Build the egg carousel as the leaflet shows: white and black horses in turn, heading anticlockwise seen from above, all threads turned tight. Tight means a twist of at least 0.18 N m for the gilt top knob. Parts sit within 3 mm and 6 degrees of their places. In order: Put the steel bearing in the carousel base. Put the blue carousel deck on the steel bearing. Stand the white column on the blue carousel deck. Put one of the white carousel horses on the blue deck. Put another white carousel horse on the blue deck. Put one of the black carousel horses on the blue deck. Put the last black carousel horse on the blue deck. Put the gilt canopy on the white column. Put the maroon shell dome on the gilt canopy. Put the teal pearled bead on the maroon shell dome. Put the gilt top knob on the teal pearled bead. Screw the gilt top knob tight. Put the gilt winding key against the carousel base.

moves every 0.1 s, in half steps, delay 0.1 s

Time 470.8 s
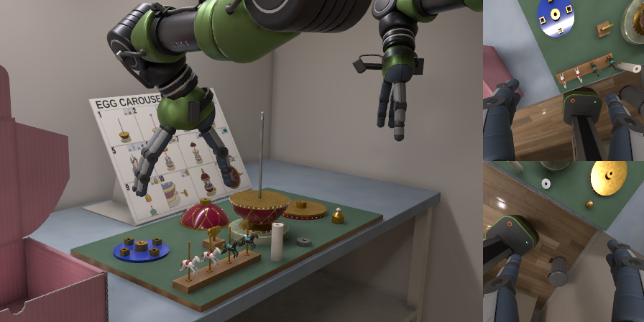C513 R570545529499600500508500600126t500425646i512574647m488574647e610467471 L475561474499600502591500540126t500575645i512426647m488426647e513489398

R503498495 L502498498
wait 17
R501498496t500501500i500499500m500499500 Lt500499500i500501500m500501500
R494504491502494502500t500509500i500491500m500491500 L500500500503506506500t500491500i500509500m500509500
R487512486507486503500t500512500i500488500m500488500 L498502502506510509500t500488500i500512500m500512500
R476526476511474504500t500511500i500489500m500489500 L497504505509520517500t500489500i500511500m500511500
R468534467513466506500t500510499i500490499m500490499 L495506505512526520500t500489500i500511500m500511500
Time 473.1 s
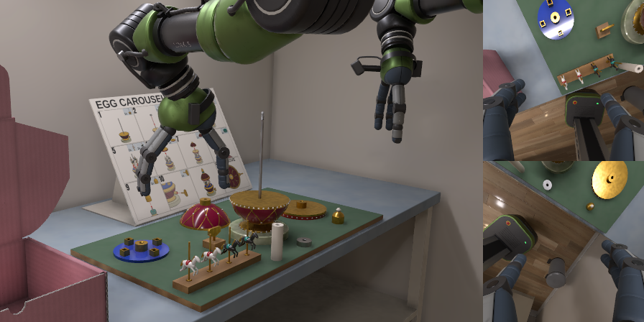C513 R568547528498600502503498600111t500435646i512563647m488563647e610468471 L474561474496600504593503537112t500565646i512436647m488436647e513489398

R461540462515460508500t500511500i500489500m500489500 L493508505514532524500t500489500i500511500m500511500
R461540460515456508500t500511500i500489500m500489500 L493506507515534526500t500489500i500511500m500511500
R460540456513454506500t500512500i500488500m500488500 L493504509513534528500t500489500i500511500m500511500
R464540455513454506500t500511497i500489496m500489496 L495502509513536528500t500489497i500511496m500511496
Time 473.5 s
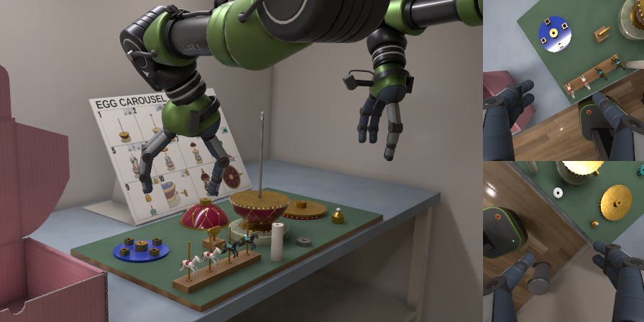C513 R560555521492599510477488597083t500449646i512549647m488549647e607475462 L472563476482597515597516518083t500551646i512450647m488450647e517492395

R466538455513454506500t500511492i500489491m500489491 L498500511513536526500t500489493i500511492m500511492
R468536453513454506500t500513486i500487485m500487485 L500498510513536526500t500488487i500513486m500513486
R469534450511454504500t500508496i500496500m500496500 L503496508511536527500t500490494i500505499m500505499
R471534450511454504500t500518495i500488498m500488498 L503494508511538527500t500482495i500512498m500512498
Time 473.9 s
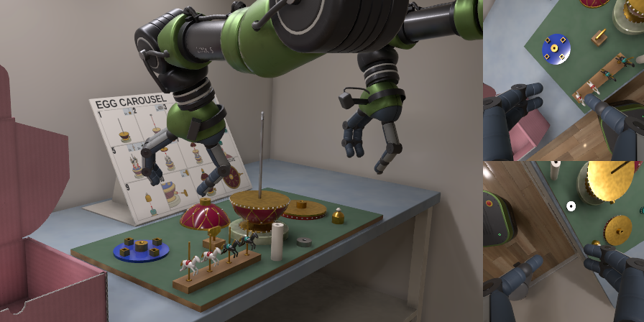C513 R555561515486598514455481587054t500463636i512534636m488534636e606479457 L471563478472593526596529501055t500538637i512465637m488465637e519494394

R473532448509454505500t500503495i500498496m500498496 L505494507510538525500t500497494i500503494m500503494
R475532447509454503500t500512494i500489494m500489494 L506494509508538525500t500490496i500509495m500509495
R479530447509454503500t500519489i500484492m500484492 L508492509508538525500t500507497i500495497m500495497
R481530446508454501500t500499496i500503500m500503500 L512492508506540525500t500497495i500503496m500503496
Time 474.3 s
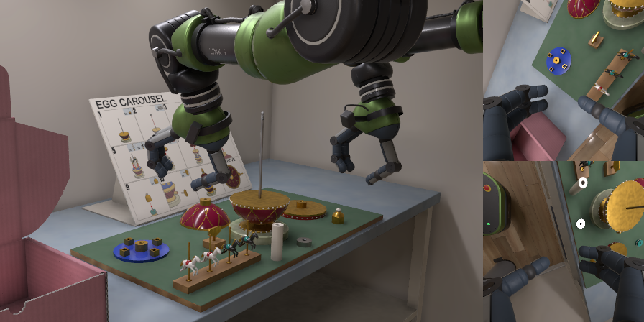C513 R549567505480597515431475568028t500479630i512524633m488524633e605484448 L472562480465585539587545479038t500527632i512471634m488471634e524496390

R485526446508454501500t500488500i500508498m500508498 L513490506506540525500t500506498i500497497m500497497
R487526445506452501500 L515490506506540525500
R489524445506452501500 L515490504504540524500
R491526445506452499500 L517488503504540524500t500502500i500498500m500498500
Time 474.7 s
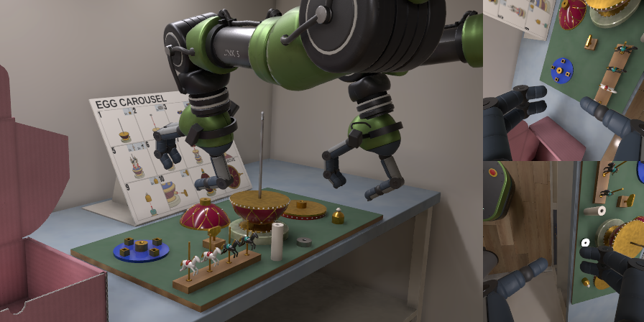C513 R546572496475596513415472545046t500468630i512531631m488531631e606489441 L474560482464578551572558462046t500532630i512469631m488469631e527498387

R493524444506454497500 L518490501502540524500
R495524444506454497500 L519488503502540524500
R499522443506454497500 L522490500502540524500
R501522445503452495500 L522488498502540524500
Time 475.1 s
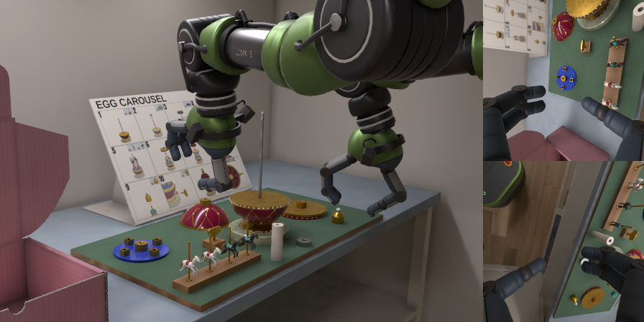C513 R545576487474596509406473519047t500467630i512532631m488532631e608492434 L477559483467573560552567447048t500533629i512468631m488468631e530500384

R505520446503452495500 L524490496500540522500
R505520446503452493500 L524490496498540523500
R507520446505454493500 L526490496498540523500
R509518448505454493500 L527490493498540523500
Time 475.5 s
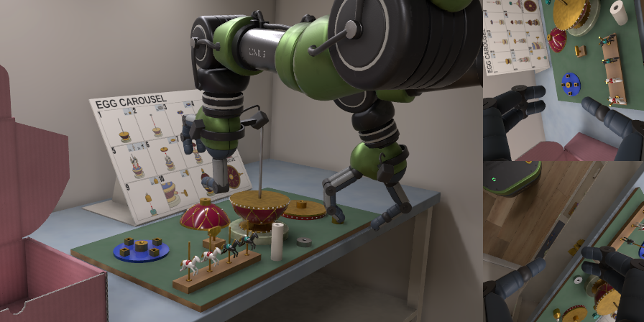C513 R545580477476597503403476491047t500467630i512532631m488532631e610495428 L481557482473569567529572437048t500533629i512468631m488468631e533501380

R514516449505454493500 L527490489496540523500
R516516451503454491500 L526490487496540523500
R518514452502454489500 L526490485494540523500
R520514452502454489500 L526492485494540523500
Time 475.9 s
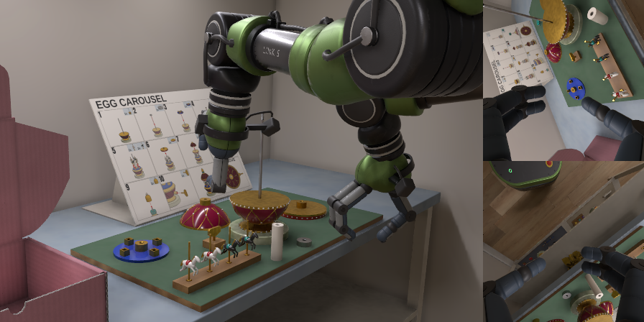C513 R548583469481598499408482464047t500467630i512532631m488532631e614498422 L485556481480568571503573431048t500533629i512468631m488468631e536503376

R521512456504454489500 L526492485494540523500
R523514456504454489500 L528494483492540522500
R524512459504454487500 L527492481490540522500
R526510459504454487500 L527494477490538522500
